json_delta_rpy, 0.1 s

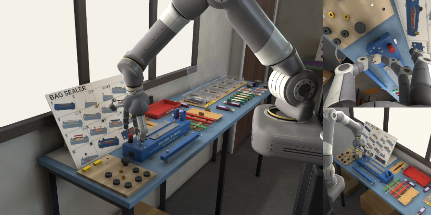R 578 25 96, -6 -11 -99, 62 -78 5, 21, tips 0 -24 175, 30 96 176, 0 21 177, -30 95 176. Base. Camera 196 1032 595, 27 -90 -34, -96 -29 3

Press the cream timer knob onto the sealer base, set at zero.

{"arm": {"position": {"x": -0.2, "y": 0.1, "z": -0.7}, "grip": 0.04}}
